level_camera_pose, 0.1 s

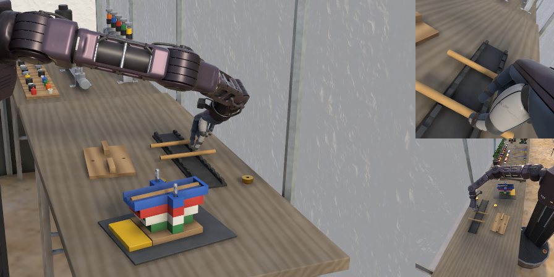R -22 625 1625, -30 95 -12, -36 0 93, 9, tips 13 24 104, 13 55 105, 5 36 62, -8 34 55, -18 32 50. Base. Camera 676, 1 35 94, 100 -2 0
R494656656470595488464500593009t500500500i500500500m500500500r500500500l500500500 B500500500

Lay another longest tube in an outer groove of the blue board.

R494656656470595488464500593010l501500500
